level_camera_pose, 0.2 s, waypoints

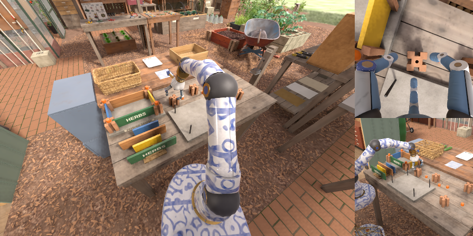R -26 525 657, -28 93 25, 92 18 35, 77, tips 0 -47 146, 40 23 147, -40 23 147. Base. Camera 643, 0 77 64, 100 0 0
R494631414472593525592518535077t500500500i500500500m500500500 B500500500

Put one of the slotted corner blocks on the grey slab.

R493633415471592527593520532077t500499500m500499500
